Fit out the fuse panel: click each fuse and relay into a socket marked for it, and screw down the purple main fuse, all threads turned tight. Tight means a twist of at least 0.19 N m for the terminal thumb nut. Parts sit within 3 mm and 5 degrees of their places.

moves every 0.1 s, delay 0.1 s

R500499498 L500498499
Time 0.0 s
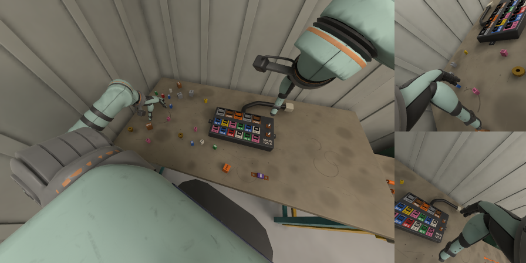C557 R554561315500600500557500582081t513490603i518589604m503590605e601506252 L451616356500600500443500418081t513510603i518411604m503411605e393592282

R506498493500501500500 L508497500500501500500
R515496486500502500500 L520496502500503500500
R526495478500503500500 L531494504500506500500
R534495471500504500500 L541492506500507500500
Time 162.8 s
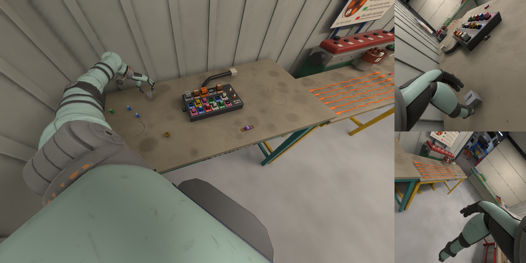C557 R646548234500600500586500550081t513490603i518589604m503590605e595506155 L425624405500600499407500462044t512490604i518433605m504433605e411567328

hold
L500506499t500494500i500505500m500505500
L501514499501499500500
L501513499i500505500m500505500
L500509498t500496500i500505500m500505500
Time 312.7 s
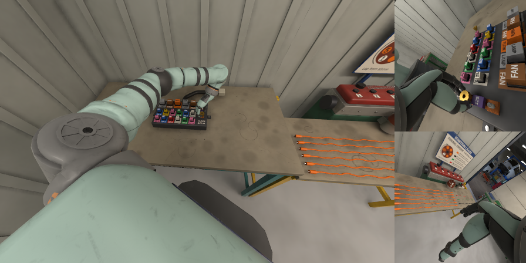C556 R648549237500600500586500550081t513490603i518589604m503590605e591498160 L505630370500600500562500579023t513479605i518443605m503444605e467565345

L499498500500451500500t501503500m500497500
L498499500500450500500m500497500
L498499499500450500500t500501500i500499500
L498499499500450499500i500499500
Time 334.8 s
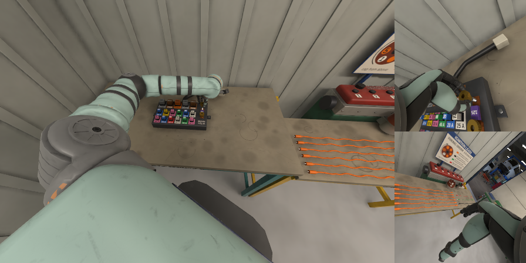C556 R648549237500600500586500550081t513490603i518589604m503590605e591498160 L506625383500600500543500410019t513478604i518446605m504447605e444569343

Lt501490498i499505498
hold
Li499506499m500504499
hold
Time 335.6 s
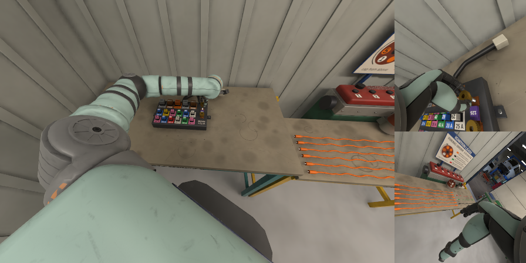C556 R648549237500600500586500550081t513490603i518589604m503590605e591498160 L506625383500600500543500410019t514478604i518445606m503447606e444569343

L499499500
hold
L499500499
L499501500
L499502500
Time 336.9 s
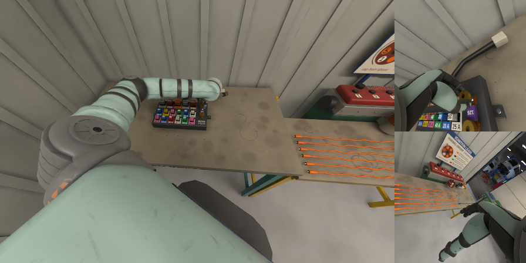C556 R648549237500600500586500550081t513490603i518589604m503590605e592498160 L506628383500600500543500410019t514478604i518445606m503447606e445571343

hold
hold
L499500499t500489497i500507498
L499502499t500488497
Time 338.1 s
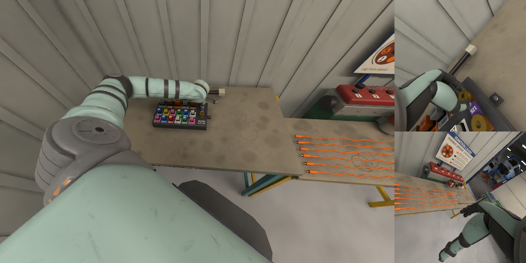C556 R648549237500600500586500550081t513490603i518589604m503590605e592498160 L506630383500600500481500402018t514478604i518446605m504447605e433568342

L498501499500551500500
L498501499499550499500e493476502
L498500500499544499500
L497500501501538499500
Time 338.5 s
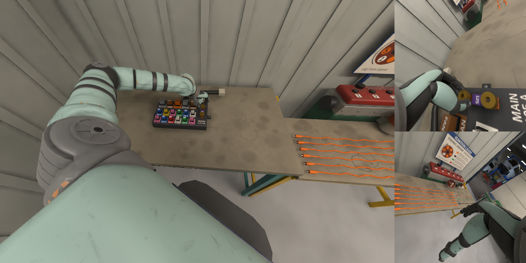C556 R648549237500600500586500550081t513490603i518589604m503590605e592498160 L506630383500600499419499442018t514477604i518445605m503447605e426559341

L498500501501539500500
L498500501500544500500t498485496
L498500501499549499500
L498500501499551499500
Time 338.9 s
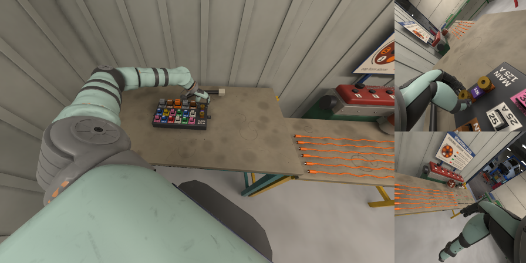C556 R648549237500600500586500550081t513490603i518589604m503590605e592498161 L506630383499600500400499502018t515476604i518445606m503447605e429562342

L499500501500550499500
L499500501500550500500t497486496i500512496
L499499501501547500500e559508504
L499499500501539500500
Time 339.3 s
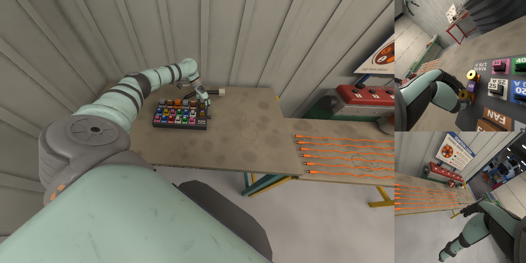C556 R648549237500600500586500550081t513490603i518589604m503590605e592498161 L506630383500600500429500570018t515476604i518445606m503447605e449569345

L499500500500528501500e544502498
L499500500500515501500
hold
hold
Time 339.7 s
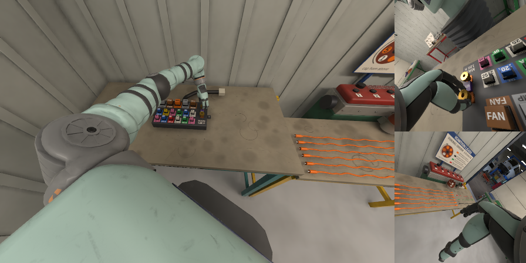C556 R648549237500600500586500550081t513490603i518589604m503590605e591498160 L506630383500600500457500590018t514476604i519445605m503447605e465570344

hold
L499498500t498492498i499507498m501504499
L499496499500498500500t500499500i500501500m500501500
L499497499500486500500t500501500i500499500m500499500
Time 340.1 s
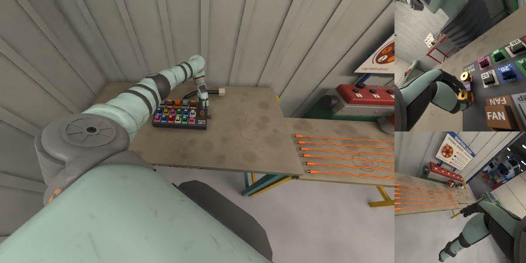C556 R648549237500600500586500550081t513490603i518589604m503590605e591498160 L506630383500600500456500590019t513477604i519445605m503446606e465570344

L499497500500473500500t500501500i500498500
L498497500500461500500t500501500i500498500m500498500
L498498499500452500500t500502500i500498500m500498500
L498499499500448499500t500504500i500496500m500494500
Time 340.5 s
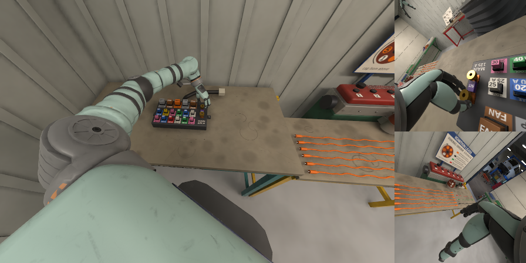C556 R648549236500600500586500550081t513490603i518589604m503590605e591498160 L506630383499600500420499560023t513479605i519442606m503444606e450571343

L499498499500447499500t500503500i499497500
L499498499500447499500
L499499499501447500500i499500500
L500499498501450499500
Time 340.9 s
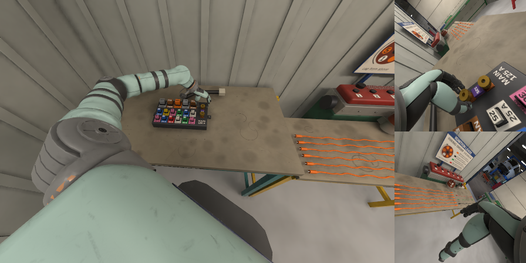C556 R648548237500600500586500550081t513490603i518589604m503590605e592498160 L506630383498600499401498483030t513482605i518439606m503439606e429569339

L501499497500454498500e491499496
L501499498500453499500e499517494
L500498500501449500500
L499497501501447500500
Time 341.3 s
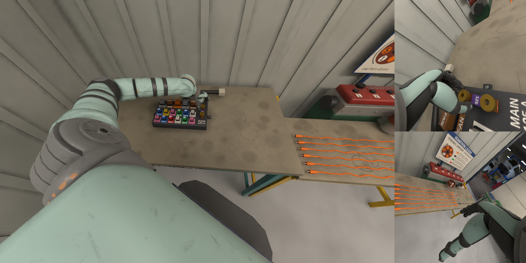C556 R648549237500600500586500550081t513490603i518589604m503590605e592498160 L506630382500600499438499421030t513482605i518439606m503439606e424569337

L499497501501447500500t499500500
L500498500501447501500
L500498500501447501500
L500498499501454501500
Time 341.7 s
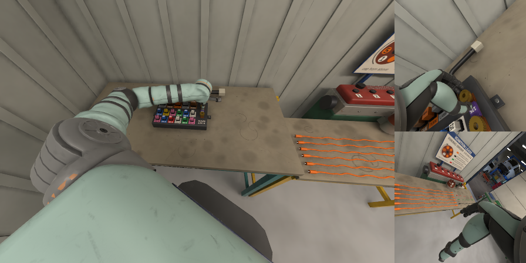C556 R648549237500600500586500550081t513490603i518589604m503590605e592498160 L506630383501600500515499401030t513482605i518439606m503439606e435578338

L499499498500463502500e534510501
L499499499500477502500
L499499499500491501500
hold
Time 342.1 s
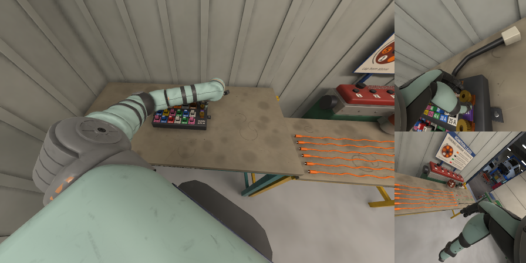C556 R648549237500600500587500550081t513490603i518589604m503590605e591498160 L506630383500600501558500418030t512482605i518439606m503439606e448583338

hold
L498500500t500498500i500503500m500503500
Lt500494500i500506500m500506500
L499500499i500506500m500506500
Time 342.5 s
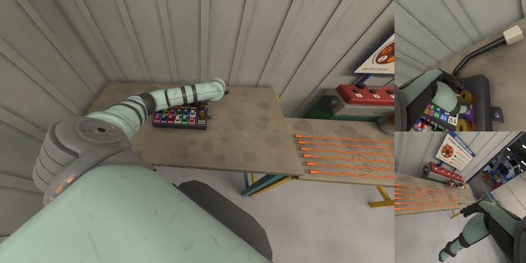C556 R648549237500600500586500550081t513490603i518589604m503590605e591498160 L506630383500600500558500419028t512481605i518441606m503440606e449584338

L499500499499503500500t500495500i500506500m500506500
L499500500499514500500t501496499i500503499m500501499
L499500500500526500500t501490497i499507497m500502498
L499499499500539499500t501484495i499511496m501503498
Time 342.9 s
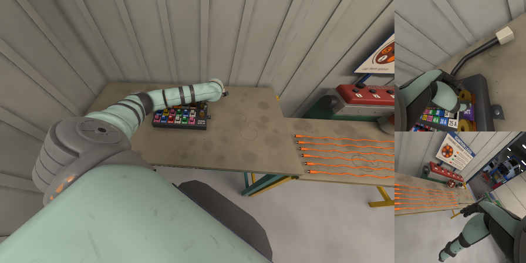C556 R648549237500600500586500550081t513490603i518589604m503590605e591498160 L506630383500600499546500411021t513478605i518444606m503445605e447583338

L498499499500549499500
L498499500500552499500t500485496i500512497m500505499
L498498500500553500500e466475498
L498499499500553500500m500505498
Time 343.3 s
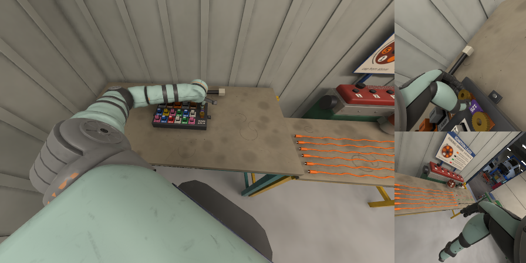C556 R648549237500600500586500550081t513490603i518589604m503590605e592498160 L506631383499600499475499403018t514476604i518445605m503446605e431577337

L498499499499553499500
L498499500499551499500
L498499500500549499500
L498498501500549499500
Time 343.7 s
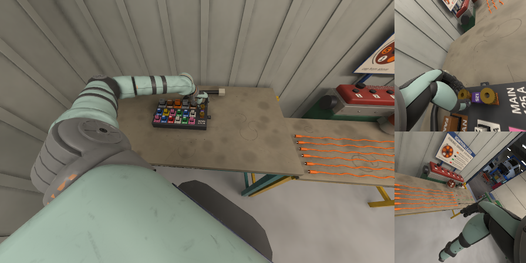C556 R648549237500600500586500550081t513490603i518589604m503590605e592498160 L506631382498600500413498451018t513475604i519444606m503446605e424567337

L499498501499551499500
L499498500499552499500
L499498500500553499500
L500498500500553499500
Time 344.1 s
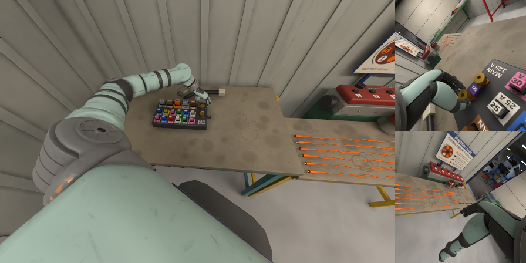C556 R648549237500600500586500550081t513490603i518589604m503590605e591498160 L506631383499600500404499526018t514475604i519444606m503445605e433571340

L500498499499552500500t499487496i499513496
L499498499500545500500
L500498499500536500500
L499497499500522501500
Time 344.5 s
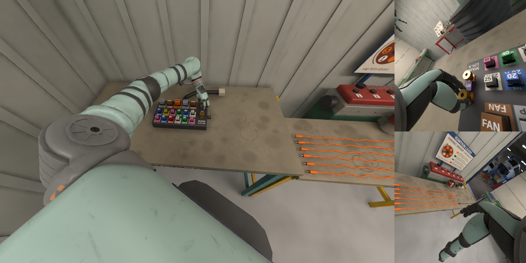C556 R648549237500600500586500550081t513490603i518589604m503590605e591498160 L506631383501600500445501584018t513476604i519444606m503445605e456572344

L499497499500508501500
hold
hold
L499498499
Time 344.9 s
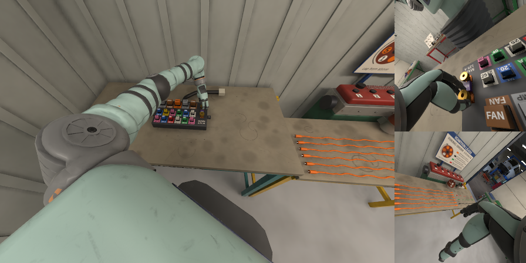C556 R648549237500600500586500550081t513490603i518589604m503590605e591498160 L506631383500600500457500590018t513476604i519445606m503446605e465570344

hold
L499497499t500491498i499507498m500503499
L499496499t500499500i500501500m500501500
L499496499500495500500t500501500i500499500m500499500
L499496499501483500500t500501500i500499500m500498500
L498497500501469500500t500502500i500498500m500498500
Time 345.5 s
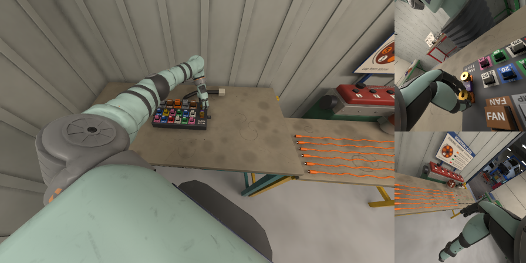C556 R648549237500600500586500550081t513490603i518589604m503590605e591498160 L506630383500600500454500589021t513478605i519444606m503445605e463570344

L498498499500457500500t500502500i500498500m500497500e447503496
L498499499500450499500t500504500i500496500m500496500
L498499499500448499500i499497499
L499499500500447499500
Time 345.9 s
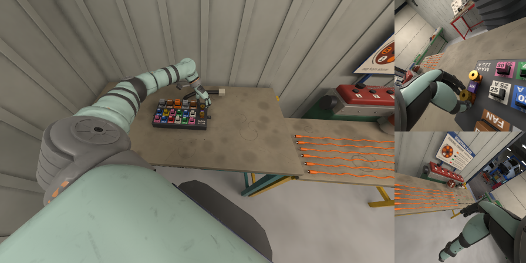C556 R648549237500600500586500550081t513490603i518589604m503590605e591498160 L506630383499600501412498547026t512480605i519441606m503441605e441572342

L499499500500447499500i499500500
L499499499500449499500m501500500
L500499497500452499500
L501499497500454499500e493504496
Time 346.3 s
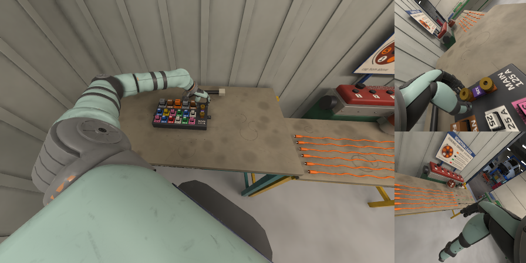C556 R648549237500600500586500550081t513490603i518589604m503590605e592498160 L506630383498600500405498468030t512482605i518439606m503439605e426566339

L500498499500451500500
L499498501501448500500
L500498501502447500500
L500498500501447500500
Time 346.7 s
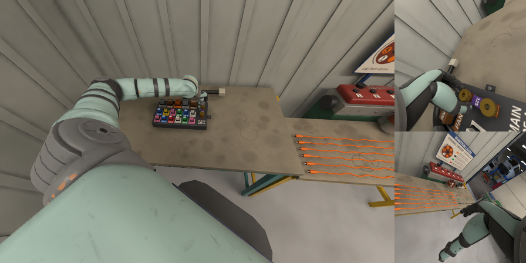C556 R648549237500600500586500550081t513490603i518589604m503590605e592498160 L506630382500600498452498412030t512482605i518439606m504439605e426570338

L499498500501447501500
L499498499500449501500
L500498499500456501500
L499499499500467502500
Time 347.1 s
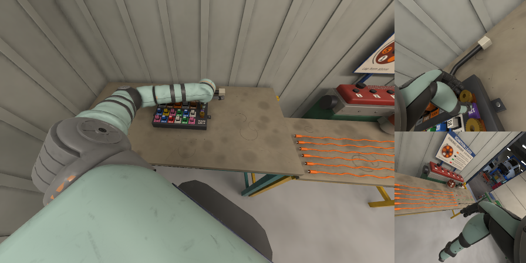C556 R648549237500600500586500550081t513490603i518589604m503590605e592498160 L506629383502600499529499404030t512482605i518439606m504439605e440579339

L499499499500482502500
L499499499500494501500
hold
hold
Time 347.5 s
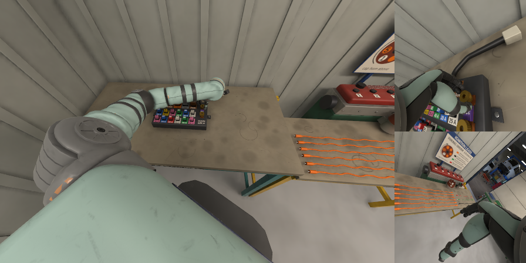C556 R648549237500600500586500550081t513490603i518589604m503590605e591498160 L506629383500600500558500418030t512482605i518439606m504439605e448582339

L499500499t500497500i500505500m500503500
L499501499t500494500i500507500m500505500
Li500507500m500505500
L499500499500502500500t500499500m500505500
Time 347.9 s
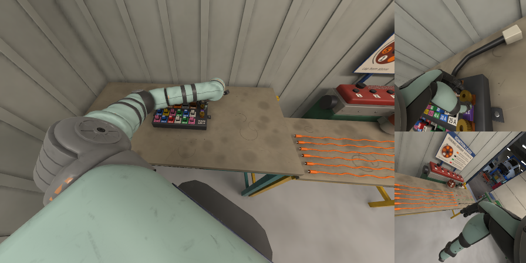C556 R648549237500600500586500550081t513490603i518589604m503590605e591498160 L506630383500600500558500418025t512480605i518443606m504442605e449582339

L499500499500513500500t501496499i500504499m500500499
L499499500500527500500t501489497i499508497m500501499
L498499500500539500500t501484495i499512495m500503498
L498499499500548499500t501484495i499512496
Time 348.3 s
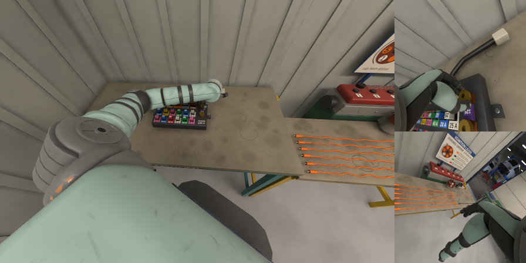C556 R648549237500600500586500550081t513490603i518589604m503590605e591498160 L506630383500600500539500408020t513478605i518445606m504445605e443581338

L498499499500552499500t500484495i500512496
L498498499500553500500i500513496m500503499e467474498
L498498499500553500500t500485496
L498499499499552499500m500504499
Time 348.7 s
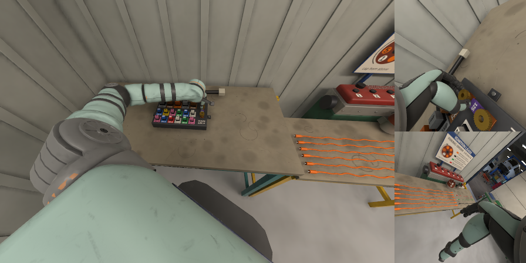C556 R648549237500600500586500550081t513490603i518589604m503590605e591498160 L506631382499600500464500407018t513476604i518445605m504446604e428573337

L498499500499550499500
L498498500500547499500
L497498501500547500500
L498498501499550500500
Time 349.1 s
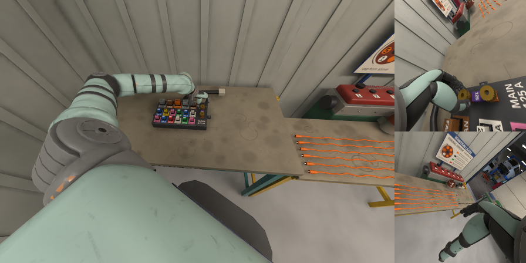C556 R648549237500600500586500550081t513490603i518589604m503590605e591498160 L506631382499600500409499458018t513476604i519445606m503445605e425565338

L499498500499552499500
L499498500499553498500
L499498500499553499500
L499498499500553500500
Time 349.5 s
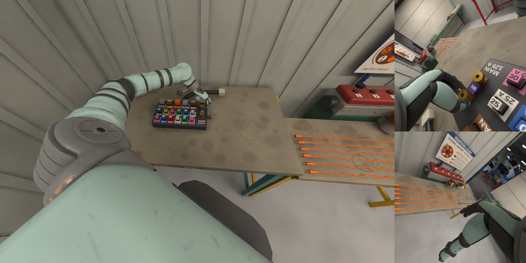C556 R648549237500600500586500550081t513490603i518589604m503590605e591498160 L506631383500600500406500534018t513475604i519444606m503445605e437571341

L499498499500547500500
L499497499500537501500
L499497499500523501500
L499498499500509501500
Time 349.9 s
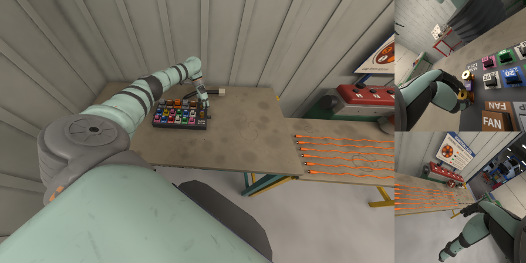C556 R648549237500600500587500550081t513490603i518589604m503590605e591498160 L506631383501600500450500586018t513476604i519445606m503445605e460570344

Lt500489496i498513496
Lt500492498i498511497m500503499
Lt500492498i499509498
L499497499t500496499i500504499m500501499
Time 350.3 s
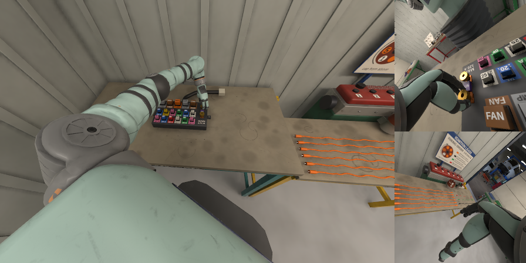C556 R648549237500600500586500550081t513490603i518589604m503590605e591498160 L506631383500600500457500590019t512476604i518445606m503445605e465570344

L499496500t500499500i501500500m501500500
L499496500500491500500t501500500i501499500m500499500
L499496499500477500500t500501500i500499500m500498500
L498498499500464499500t500502500i500498500m500498500e451511496
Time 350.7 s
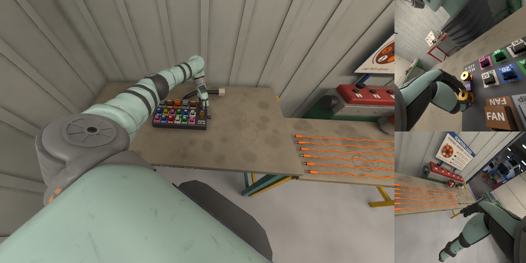C556 R648549237500600500586500550081t513490603i518589604m503590605e591498160 L506630383500600500452500587021t512477604i519443606m504444605e462570344

L497499499500454499500t500504500i500497499m500496500
L498498499500448500500m500497500
L499498499500447499500
L499499499500447499500i500499500
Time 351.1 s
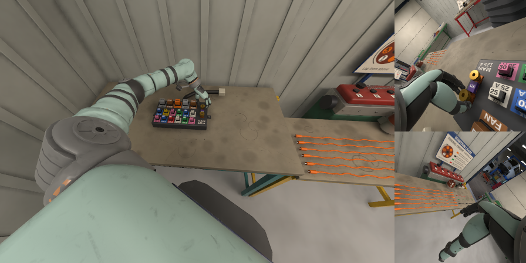C556 R648548236500600500586500550081t513490603i518589604m503590605e591498160 L506630383499600500408499539028t512481604i519440605m503441605e439573341

L499499499500447500500i499499500
L500499499501449499500i499500500
L501499497501452499500e488497495
L501498497500452499500e497515493
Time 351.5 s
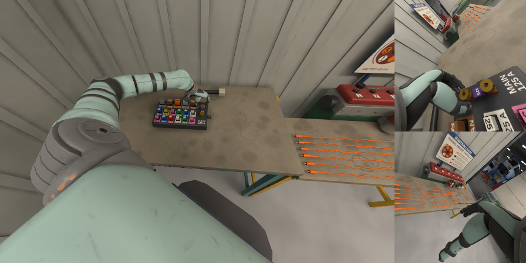C556 R648549237500600500586500550081t513490603i518589604m503590605e592498160 L505630383498600500408498461030t512482604i518439605m503440605e425567338

L500498500500449499500
L499498501501447500500
L499498501501447500500
L500498500501447500500
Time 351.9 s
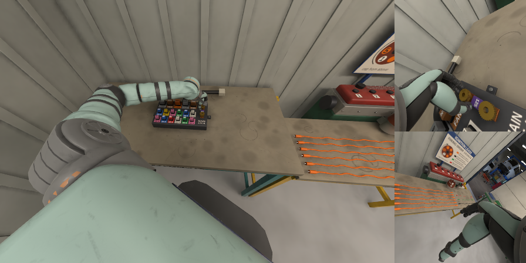C556 R648549237500600500586500550081t513490603i518589604m503590605e592498160 L506630383500600499461499408030t512482604i518439605m503440605e427575336

L500498499501447501500m500499500
L499498499500452502500
L499499499500461502500
L499499499500474502500
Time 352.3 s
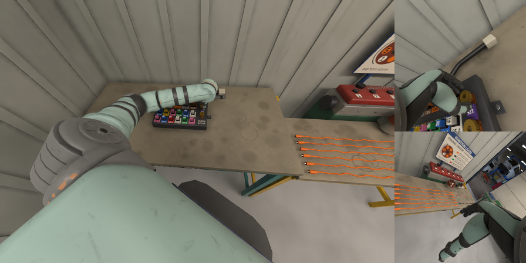C556 R648549237500600500586500550081t513490603i518589604m503590605e592498160 L506630383501600500537499407030t512482604i518439605m503439605e443585336

L499499499500488501500
hold
hold
hold
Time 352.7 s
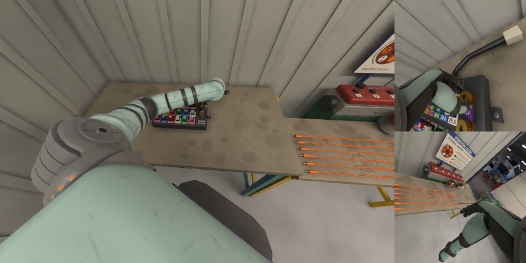C556 R648549237500600500586500550081t513490603i518589604m503590605e591498160 L506630383500600500558500419030t512482604i518439605m503439605e450588336

L499500499t500495500i500505500m500504500
L499501499
L499501499t500495500i500505500m500504500
L499500499500502500500t500501500i500505500m500504500
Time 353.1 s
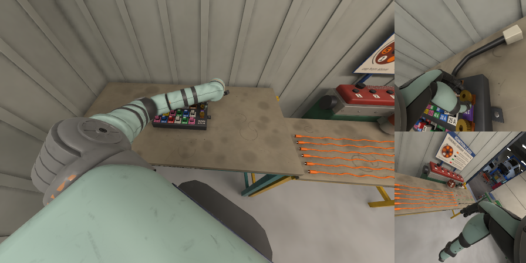C556 R648549237500600500586500550081t513490603i518589604m503590605e591498160 L506630383500600500558500419024t512479605i518442605m503442605e450588336

L498500500500514500500i500501500m500504500
L498499500500527500500t501497499i500502499m500499500
L498499499500539500500t501489497i499505498m500500499
L499499499499548500500t501483496i499509498m500502499
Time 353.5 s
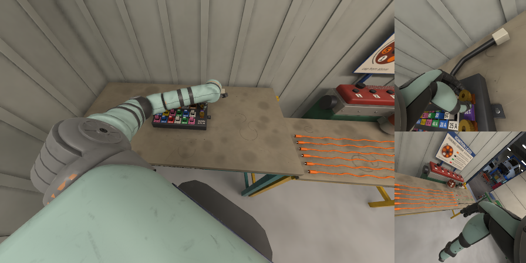C556 R648549237500600500586500550081t513490603i518589604m503590605e591498160 L506631383500600500540500408022t513480605i518444605m503445605e444586336

L499498500499552500500t501483495i499510497e460475500
L498498500500553499500t500485496i500511497m500503499
L498499500500553499500t500485496i500512497m500503499
L499499499499553499500
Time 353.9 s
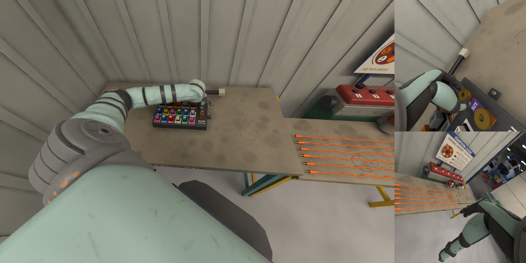C556 R648549237500600500586500550081t513490603i518589604m503590605e592498160 L506631383499600500464500407019t513476604i518444605m503445604e428577336

L499498499499551499500i499513496
L499498500499548499500
L499498500500548500500
L499498500500551499500
